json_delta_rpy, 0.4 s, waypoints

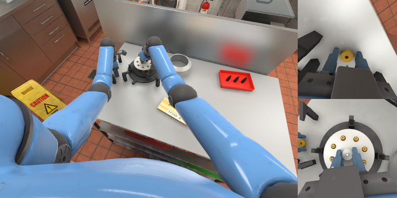R 731 178 1003, 39 34 -86, 65 -76 0, 25. L 665 367 914, 0 0 -100, 83 55 0, 44. Base. Camera 97 14 1606, 50 11 -86, 21 -98 0

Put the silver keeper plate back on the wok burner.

{"right": {"position": {"x": -0.7, "y": -0.1, "z": -6.7}, "rotation": {"roll": 0.0, "pitch": -0.1, "yaw": 0.0}, "grip": 0.17}, "left": {"position": {"x": -0.4, "y": -0.1, "z": 0.5}}, "base": {"forward": 0.1, "left": 0.2, "turn_left": 0.0}}
